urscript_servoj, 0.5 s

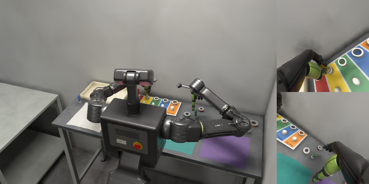R joints 71 58 -52 129 -119 96 -120, 438 -222 166, 0 0 -100, 100 0 0, 96, tips 15 -12 123, 21 106 124, 4 106 125, -13 107 122, -28 104 102. L joints 63 30 -56 93 39 -85 47, 590 142 73, 0 0 -100, -100 1 0, 4, tips 15 -36 124, 24 -54 125, 5 -58 125, -10 -43 56, -22 -42 51. Torso joints 386. Base. Camera -885 -416 1172, 76 32 -57, 36 -93 -5
servoj([1.2360, 1.0120, -0.9076, 2.2477, -2.0697, 1.6808, -2.1023]) # right
rq_move(0) # right
set_thumb([0.015, -0.012, 0.123]) # right
set_index([0.021, 0.106, 0.124]) # right
set_middle([0.004, 0.106, 0.125]) # right
set_ring([-0.013, 0.107, 0.122]) # right
set_little([-0.028, 0.104, 0.102]) # right
servoj([1.1080, 0.5286, -0.9701, 1.6246, 0.6783, -1.4905, 0.8289]) # left
rq_move(244) # left
set_thumb([0.015, -0.036, 0.124]) # left
set_index([0.024, -0.054, 0.125]) # left
set_middle([0.005, -0.058, 0.125]) # left
set_ring([-0.010, -0.043, 0.056]) # left
set_little([-0.022, -0.042, 0.051]) # left
set_torso([0.386])
set_base([0.000, 0.000, 0.0000])

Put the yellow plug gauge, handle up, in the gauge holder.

rq_move(216) # left
set_thumb([0.015, -0.030, 0.124]) # left
set_index([0.024, -0.061, 0.125]) # left
set_middle([0.005, -0.064, 0.126]) # left
set_little([-0.021, -0.042, 0.051]) # left
set_base([0.000, 0.000, -0.0001])
